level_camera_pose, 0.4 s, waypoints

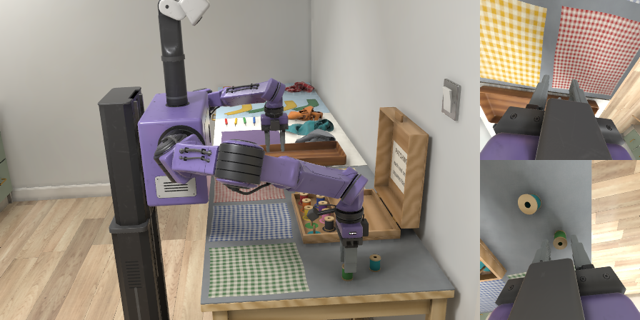R 236 715 1180, 0 100 0, 1 0 -100, 42. L 95 622 1834, 0 100 0, -100 0 0, 42. Base. Camera 762, -2 34 94, 100 5 0
R559679545500600500501500400042 L524656708500600500400500500042 B500500500

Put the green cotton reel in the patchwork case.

R559686545501600500501500400042
